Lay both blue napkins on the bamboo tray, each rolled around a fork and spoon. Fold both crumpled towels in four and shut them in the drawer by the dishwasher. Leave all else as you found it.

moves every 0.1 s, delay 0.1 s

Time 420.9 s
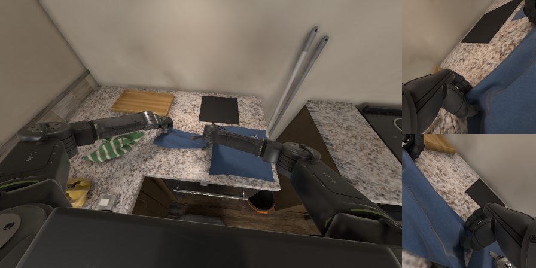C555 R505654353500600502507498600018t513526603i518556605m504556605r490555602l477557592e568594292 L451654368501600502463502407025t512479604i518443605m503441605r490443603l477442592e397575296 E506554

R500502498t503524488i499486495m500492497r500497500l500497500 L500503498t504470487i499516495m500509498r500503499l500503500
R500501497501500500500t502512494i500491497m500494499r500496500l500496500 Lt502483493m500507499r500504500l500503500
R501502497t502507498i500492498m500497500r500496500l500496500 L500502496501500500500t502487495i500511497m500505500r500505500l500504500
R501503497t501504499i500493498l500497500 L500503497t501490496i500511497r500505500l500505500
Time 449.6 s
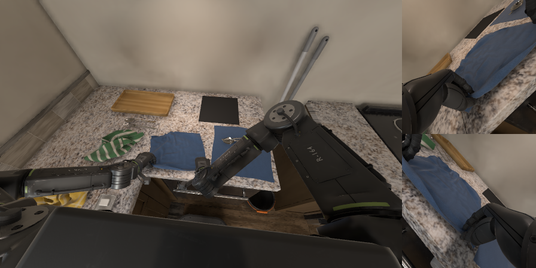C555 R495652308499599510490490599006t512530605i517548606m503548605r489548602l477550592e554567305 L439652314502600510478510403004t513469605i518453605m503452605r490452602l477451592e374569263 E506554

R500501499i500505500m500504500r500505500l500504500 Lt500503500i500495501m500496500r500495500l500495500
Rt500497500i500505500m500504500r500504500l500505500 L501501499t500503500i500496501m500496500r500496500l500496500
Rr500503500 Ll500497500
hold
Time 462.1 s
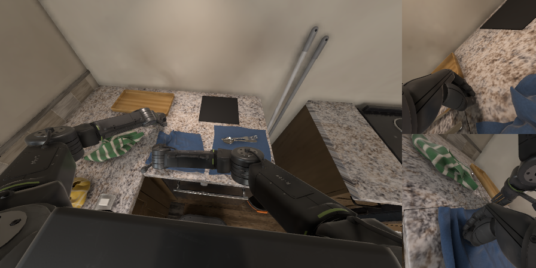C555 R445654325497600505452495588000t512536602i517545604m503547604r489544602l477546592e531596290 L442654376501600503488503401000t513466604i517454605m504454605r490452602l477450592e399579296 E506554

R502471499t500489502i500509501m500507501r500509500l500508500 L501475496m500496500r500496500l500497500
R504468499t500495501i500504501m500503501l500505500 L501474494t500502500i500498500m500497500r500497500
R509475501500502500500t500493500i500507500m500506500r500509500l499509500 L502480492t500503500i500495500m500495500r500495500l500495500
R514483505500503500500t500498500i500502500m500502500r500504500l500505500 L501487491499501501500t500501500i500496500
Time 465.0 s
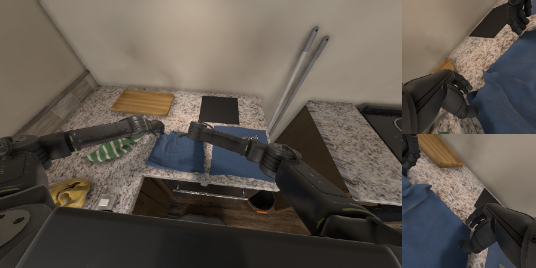C555 R490648352500600502504498600036t512515604i518564605m503564605r489564602l477566592e557596292 L442648356500600501476501403036t512485605i518436605m503436605r489436602l477434592e386574284 E506554

R501510499500500500500 L500511499
R501509499 L501509498
R501507499 L501507499
R500505498 L501505499
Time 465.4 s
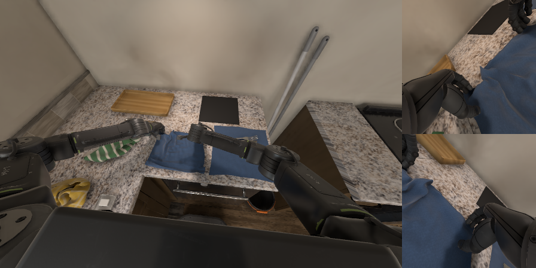C555 R491652352500600501504499600036t512515604i518564605m503564605r489564602l477566592e556597291 L441652356500600501476501403036t512485605i518436605m503436605r489436602l477434592e387576284 E506554

R500503498 L501503499
hold
R501500499
hold
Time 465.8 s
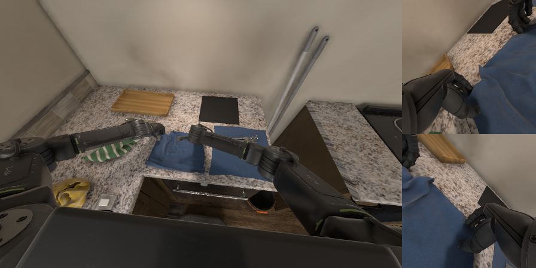C555 R490653352500600501504499600036t512515604i518564605m503564605r489564602l477566592e556598290 L441653356500600501476501403036t512485605i518436605m503436605r489436602l477434592e388577284 E506554

hold
R501500499 L501500499
R501501499 L501502499
R501502499 L501503499
R501503499 L501504498
L501505498
R501503499t501499500 Lt501501500
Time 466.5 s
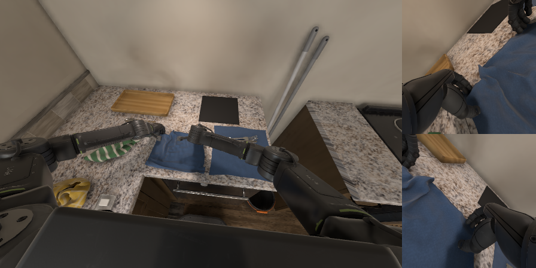C555 R490653352500600502504498600036t512515604i518564605m503564605r489564602l477566592e555598291 L441654356500600501476501403036t512485605i518436605m503436605r489436602l477434592e388577285 E506554

L500504499
L500503500
Lt502502500
R501503499t501498500 Lt502502500
Lt502502500
Lm500499500
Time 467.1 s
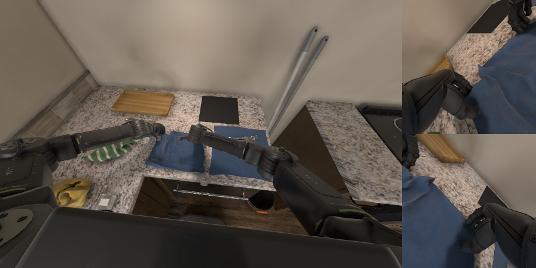C555 R490654353500600502504498600036t512515604i518564605m503564605r489564602l477566592e555598291 L441654357500600501476501403036t512485604i518436605m504437605r489436602l477434592e388577285 E506554

Rt501498501
Rm500501501
hold
Lt502502501
hold
Li500499501
Lt503502501
L501504498
R501503499499500500500t501500500m501500500r500498500l500498500 Lt501499500i500501500m500502500r500501500
Ri500499500m500499500r500499500l500499500 L501504499t501494499i500505499r500507500l500506499
R501503500t501502500i500497500m500498500r500498500l500499500 Lt501487497i500508498m500503499l500507499
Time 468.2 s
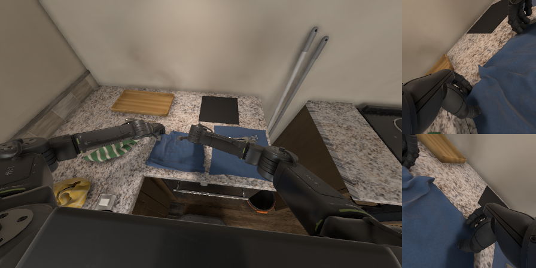C555 R490654353500600501504499600036t512515605i518564605m504564605r489563602l477565592e555598291 L441654357500600501476501403036t512485605i517436606m503436605r489436602l477434592e388577285 E506554

Rt501511498i500495499m500497499r500495500l500495500 L500503500t502479495i500512497m500505499
R501503501t502523494i500489498m500494499 L500503501501500500500t502474492i500514497m500507499r500503500l500503500
Rt503533488i499483496m500491498r500496500l500495500 Lt502480493i500512497m500507499r500503500l500503500
Rt503528487i499483495m500491498r500496500l500496500 L501502500t501491497i500507499m500505500r500504500l500504500
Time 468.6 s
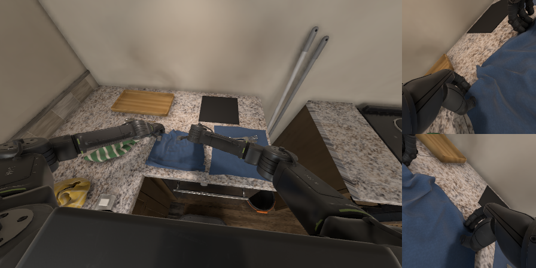C555 R490654353500600501504499600015t514530602i518557604m504559604r489559602l477561592e555598291 L441654357500600502476501403003t514463599i517450603m504443603r489443602l477441591e388577285 E506554

R501502499t502514494i500489497m500493499r500495500l500495500 Lt500501501i500503500r500505500l500505500
Rt501505499i500493498r500495500l500495500 L502502500t499503502i500502500m500501501r500504500
R502502501501500500500t500498502i500495500m500499501r500498500l500498500 L502503500t499506503i500499501m500499501r500501500l500501500
R501503501t499489505i500500501m500502502r500501500l500501500 L501503500501500500500t499510504i500496502r500498500l500498500
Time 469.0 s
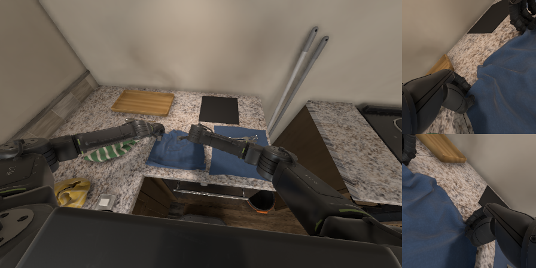C555 R490654353500600501504499600000t514542597i517552603m504551603r489554602l476555592e555598291 L441654357500600502476502403002t514464600i518452603m504447603r489448602l477446591e388578285 E506554

Rt498482506i500504501m500504502r500503500l500503500 L501503500t499512504i500493503m500497502r500496500l500496500
R501504501t499483506i500504502m500503502r500501500l500501500 Lm500499502r500498500l500498500
Rt499490503i500505502 L501504500t499509503i500493502
R502503501500500500500t500497502i500503502m500501502r500498500l501498500 L501505501t500506502i500497501m500501501r500502500l500502500
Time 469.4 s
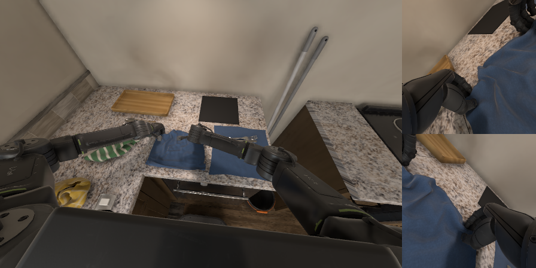C555 R490654354500600502504498600012t513528603i517552604m504553604r489555602l476557592e554598291 L441654358500600503476503403011t513471603i517449605m504446605r489445602l477443591e388578285 E506554

R502504501t500503499i500501500m500500501r500494500l501494500 L501505501500500500500t500499500i500501500r500506500l500507500
R502504501501500500500t501513496i500495498m500498499 L501504501501500500500t501492498i500506499m500502499r500506500
Rt503523491i500489496m500495498r500495500l500495500 Lt502483494i500510497m500504498r500505500
R501503501502500499500t504526487i500487495m500493497 L501504501502500500500t503477490i499513495m500506497
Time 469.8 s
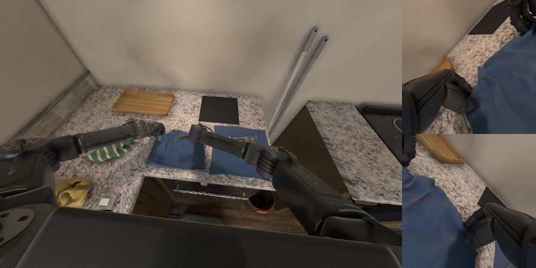C555 R490654355500600503504497600004t513534602i517550604m504551604r489550602l477552592e554598291 L442654359501600504476504403006t513468603i517451605m504448605r489451602l476450591e389578286 E506554

Rt503522487i499488495 Lt503478488i499513494m500506497r500502500l500501500
R501503499502500500500t503522487i499487495m500495498 L500502499502500500500t503477487m500505498
R501503500t503522487i499486495m500495498r500499500l500499500 L500502500t504476486i500515494m500504499l500501500
R502503501501500500500t504523486i500485494m501494498 L500503501501500500500t505475485i500516493m500504499r500501500l500502500
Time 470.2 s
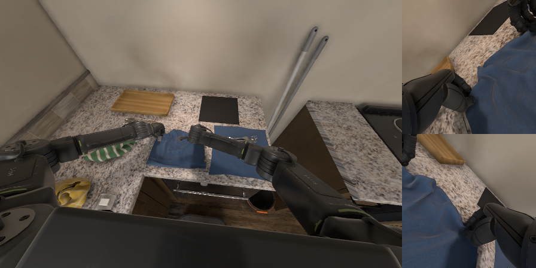C555 R490654355500600505504495600000t513538601i517549603m503548603r489548602l477550592e554598291 L442654359501600506476506403000t512463601i516452604m503453602r489453602l476451591e388579285 E506554

R502503501501500500500r500498500l500498500 L501503501501500500500i500517493m500504499r500502500
Rt504524486i500484494m501493498 L501503501501500500500t505475485m500505498l500502500
R502504501 Li501518492
Rr500499500 L501503500t505477486i497516493m501506498r500502500l501502500
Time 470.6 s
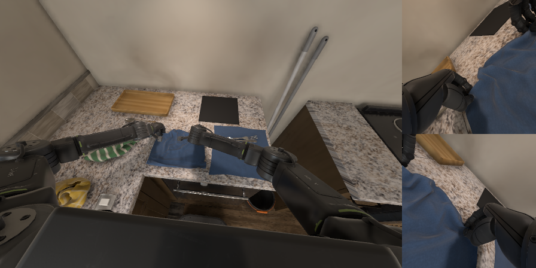C555 R490654355500600507504494600000t514539601i519549604m504548604r489546602l477548592e555598291 L442654359501600508476508403000t512460601i520455604m503453603r489455603l476453591e388579285 E506554

R501504500t503524486i497483493m500492497r500498500l500498500 L501504500
R501503500500500499500
L500503500t506476486i498516493m500507497
Rr500499500
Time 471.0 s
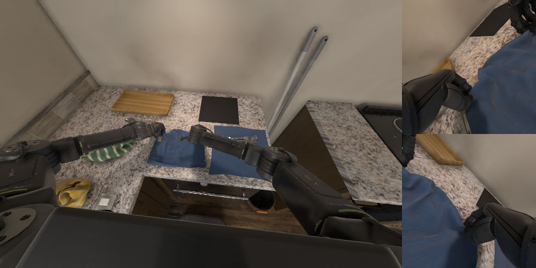C555 R490654356500600507504493600000t514541601i520549605m504547604r489545602l477546592e554598291 L442654359502600508476508403000t511460601i518454604m504452604r489456603l477455591e388579285 E506554

Rt504523485m500492496l500499500 Li499517492
Ri497482492 Lt508476485i500518492m501508497r500501500l500501500
hold
Lt508475485
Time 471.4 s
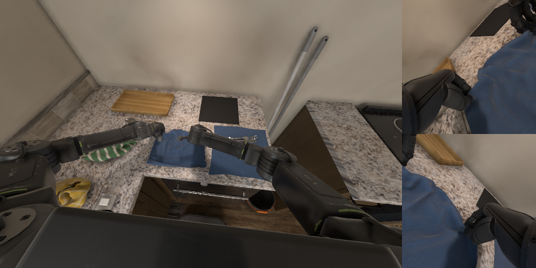C555 R490654356500600507504493600000t511541600i516549605m503547604r489544602l477545592e554598291 L442654359501600508476508403000t510460601i517454605m502452604r489457603l477455591e389579285 E506554

Rt506523486 Li499518491m501509496r500501500l500501500
R502504499
hold
Lt507475484
hold
R502501500 L501501499
R502497500 L501497499
R502490500 L500489499
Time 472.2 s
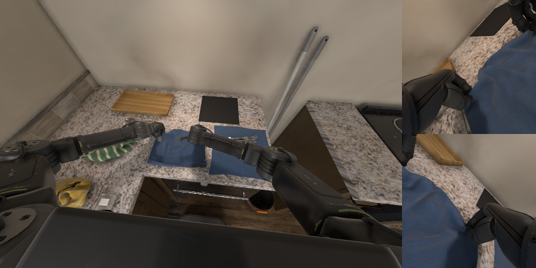C555 R490654355500600507504493600000t511542600i514550605m502548604r489544602l477545592e554598291 L442654359501600508476508403000t510460601i518454605m502452605r489458603l477456591e389579285 E506554

R502481499 L500480500
R502473498501500500500r500499500 L500472499501500500500
R502470496503500500500i502480491 L500469497503500499500
R503469496505500500500 L499468497505499499500
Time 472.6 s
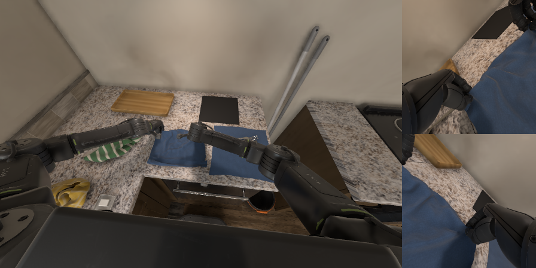C555 R491648355501600507504493600000t511542600i515550605m502548604r489544602l477545592e556597291 L442648359501600508476508403000t510460601i518454605m502452605r489458603l477456591e387577283 E506554

R504470495507499500500 L499469497507499498500
R505471495509499500500m501491496l500499500e513493503 L499471497508499498500
R505474495510498500500t504521486i496480491 L499474497509499498500
R505478495509499500500 L499478497508499498500
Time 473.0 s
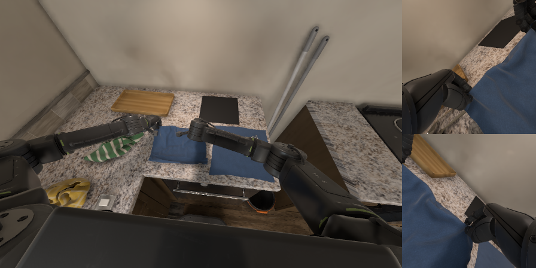C555 R492638354501599515503485599000t513544600i520549605m503547604r489543602l477545592e560595292 L441638358503599516477516404000t510460601i518454605m502452605r489458603l477456591e383573280 E506554

R503483495508499500500 L499483497507499498500
R503489496r500499500 L500489497505499498500
R501494497
R501498498501500500500 L501497499
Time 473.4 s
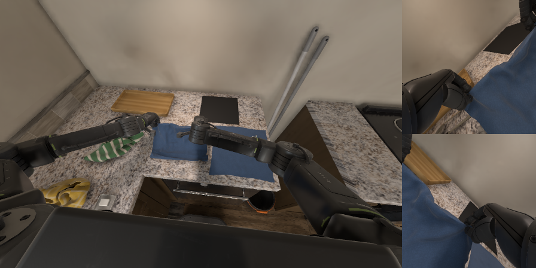C555 R493632353500597524502476597000t513544600i521549605m503547604r489543602l477544592e564594292 L441632358505597523479524405000t510460601i518454605m502452605r489458603l477456591e381572277 E506554

R501499499
hold
hold
hold
hold
L500500498
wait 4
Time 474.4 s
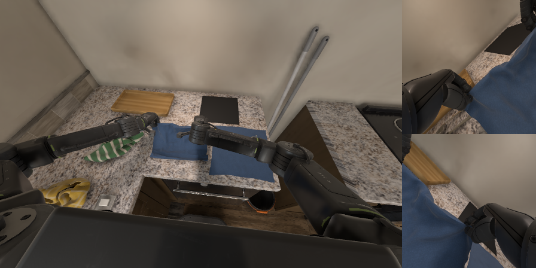C555 R493632353501597524502476597000t513544600i521549605m503547604r489542602l477544592e564594292 L441632358505597524479524405000t510460601i518454605m502452605r489458603l477456591e381572276 E506554

R502499498
R503499498 L500499499
R505500498 L498499499
R507500498 L497499499
R508500498 L497499499
R508499498 L497500499
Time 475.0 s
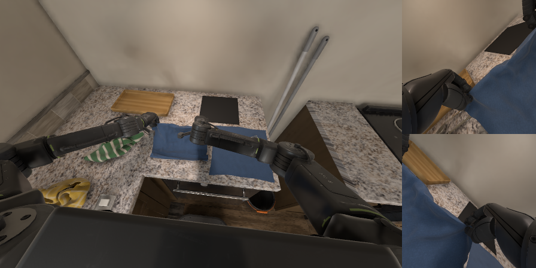C555 R494632353500597524502476597000t513544600i521549605m503547604r489542602l477544592e565594291 L440632358505597524479524405000t510460601i518454605m502452605r489458603l477456591e380571276 E506554

R508499498 L497499499
R508499498 L497499499
R508499498 L497499499
R509500498 L497499500
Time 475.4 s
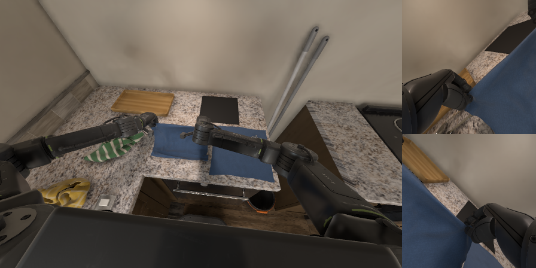C555 R496632353500597524502476597000t513544600i521549605m503547604r489542602l477544592e567594291 L439632358505597524479524405000t510460601i518454605m502452605r489458603l477456591e380571276 E506554

R509500498 L497499500
R509500498 L496499500i498519491
R509499499 L495499499
R500499499 L501499499
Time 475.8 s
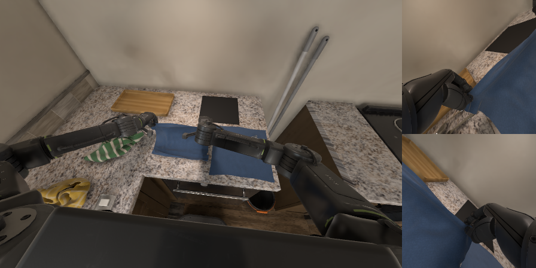C555 R498632352500597524502476597000t513544600i521549605m503546604r489542602l477544592e569594290 L438632358506597524479524405000t510459601i518454605m502452605r489458603l477456591e380571275 E506554

Lr500501500l500501500
Rt504521486
hold
hold
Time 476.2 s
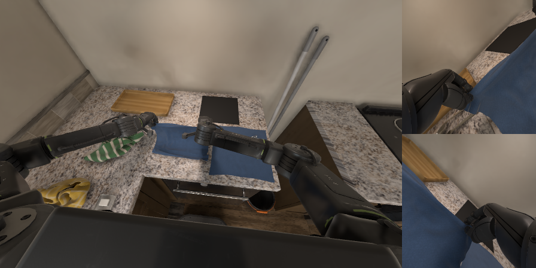C555 R498632352500597524502476597000t513544600i521549605m503546604r489542602l477544592e569594290 L438632358505597524479524405000t511459601i519454605m502452605r489458603l477457591e380571275 E506554

L501499498
R502500501 L501500499
R503503505 L503503503
R504507510500501500500 L504507508500499501500
R505511515 L507511514
R506515519499502500500 L508515518499498501500
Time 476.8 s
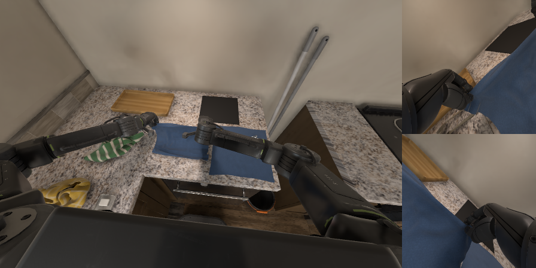C555 R498633354500597524502476597000t513544600i521549605m503546604r489542602l477544592e568594291 L439633360505597524479524405000t511459601i519454605m502452605r489459603l477457591e381572277 E506554

R506517521498502500500 L509517520498498501500
R506519521497501500500 L508518519497499501500
R506519519497501500500 L507519518497499501500
R505520518497500500500 L506519517497500501500
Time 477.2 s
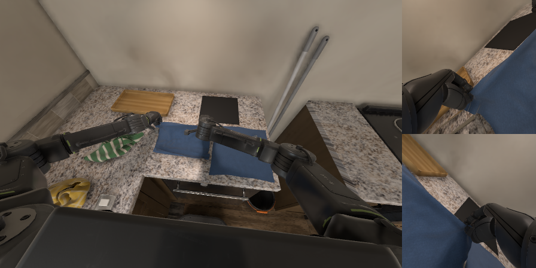C555 R500639360501598522504478598000t513544600i521549605m503546604r489542602l477544592e565595291 L441639366504598521481522404000t511459601i519454605m502452605r489459603l477457591e386576282 E506554

R505521517496500500500 L505520517496500501500
R504521516495500501500 L504520516495500501500
R504520515494500501500 L504520514494500501500
R503517512494500501500e485495506 L503518512495500501500
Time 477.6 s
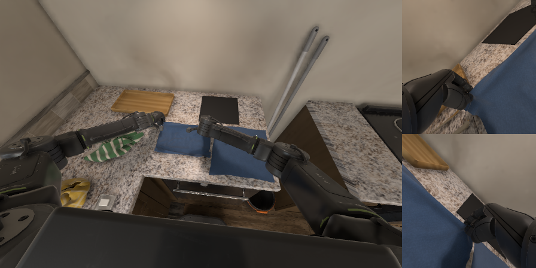C555 R501646366501599517504483598000t513544600i521549605m503546604r489542602l477544592e561595292 L443646372503599516480517403000t511459601i519454605m502452605r489459603l477457591e392579287 E506554

R503513509495500500500 L502513509496500501500m502510496
R502509505 L501509505497499501500
L502504502
R501502500 Lt506475484m500510495
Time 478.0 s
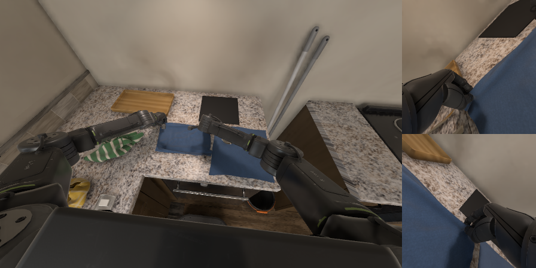C555 R501651370501599511504489599000t513544600i521549605m503546604r489542602l477544592e557594293 L443652375502599511480511403000t511459601i519454605m504452605r489459603l477457591e396581291 E506554

hold
hold
hold
Rt504520487i496481491 Lt506477486i497519491
Rt502510495i496487495m501495498r500502500l500502500 Lt504487494i498512495m501507497r500497500l500497500
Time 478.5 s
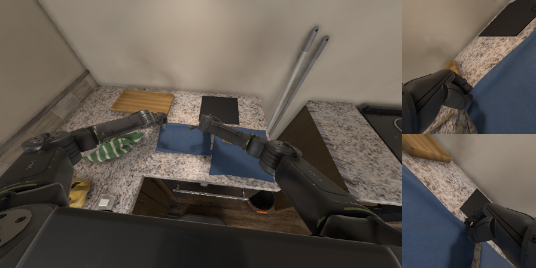C555 R501652370501599510504490599000t513544600i521549605m503546604r489542602l477544592e556594293 L443652376502599510481510402000t511459601i519454605m503452605r489459603l477457591e397581292 E506554

Rt501495502i498495498m501499500r500505500l500504500 L500500498t503503501i498503498m501502499r500494500l499495500
Rt501487505i500498500m501502501r500506500l500506500 Lt502510503i499498500m501500500r500493500l500494500
Rt500485505 Lt502512504i498498500l500495500
Rt500485504 L501499499t502511503
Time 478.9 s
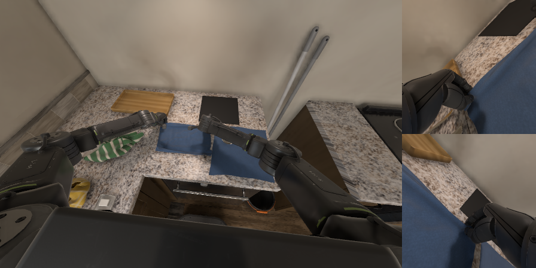C555 R501652370501599510504489599000t513541601i518550606m503547605r489546602l477548592e556594293 L443652376502599510481510402000t511462602i518453605m504452606r489454602l476453591e397581292 E506554

Rt500490501i500503500m500504500r500505500l500505500 Lt501509501i500496500m499496500r500495500l500494500
R501500498t500495500i500504500m500504500r500505500 Lt500505500i500495500m499495500
Ri500504500 L501499499
Rm500502500 Li500498500m500498500
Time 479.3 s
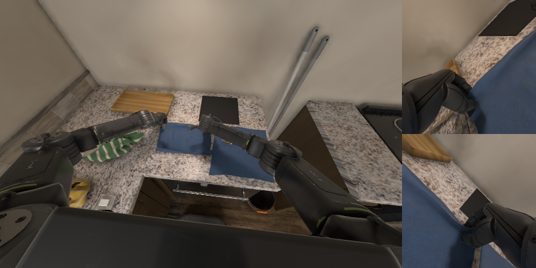C555 R501652370501599510504490599012t513526605i517550605m503551605r489551602l476553592e556594293 L443652376502599510481510402012t513474605i517449605m503449605r489449602l477447591e397581292 E506554

Rt500498500i500504500m500503500r500503500l500503500 Lt500502500i500497500m500497500r500496500l500497500
Rt500497500m500504500r500504500l500504500 Lt500503500i500497500m500497500l500496500
R500500498i500503500
hold
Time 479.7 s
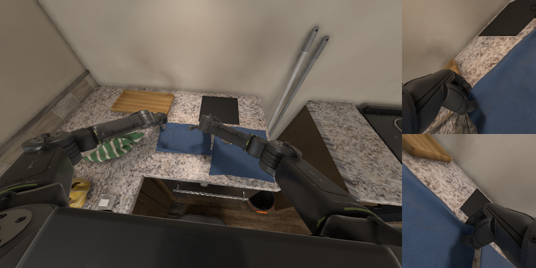C555 R501652370501599510504490599018t513524605i517555605m503554605r489555602l476556592e556594293 L443652376502599510481510402018t513476605i517446605m503445605r489445602l477444591e397581292 E506554

hold
R501499499
Rt500498500i500502500m500502500r500502500l500502500 Lt500502500i500497500m500497500r500498500l500498500
L501500499
Li500498500
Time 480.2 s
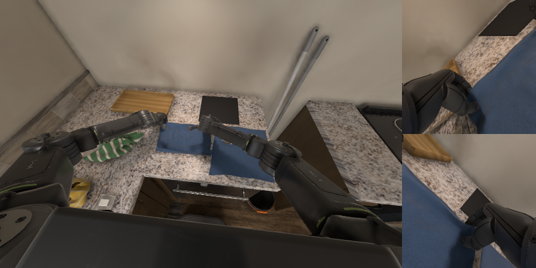C555 R501653370501599510504490599022t512522605i517557605m503557606r489558602l476559592e556594293 L443652376502599510481510402022t513478605i517443605m503443605r489443602l477441591e397581292 E506554

hold
Rt500499500i500501500m500501500r500501500l501501500 Lt500501500i500499500r500499500l500499500
hold
Lt500501500
hold
R501492498 L500491498
R501474498 L500475498e493485502
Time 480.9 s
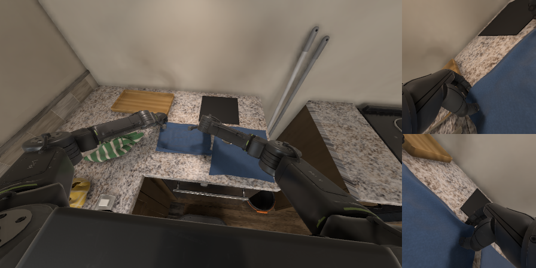C555 R501653370501599510504489599026t512520605i517558606m503559606r489559602l477561592e556594293 L443653376502599510481510402026t512480605i517441605m503441605r489441603l476439591e397581292 E506554

R505458496 L495461498
R515452491501499500500 L485460496
R526457485502498500500 L473468493500501500500
R537467479502497500500e550491492 L461478491
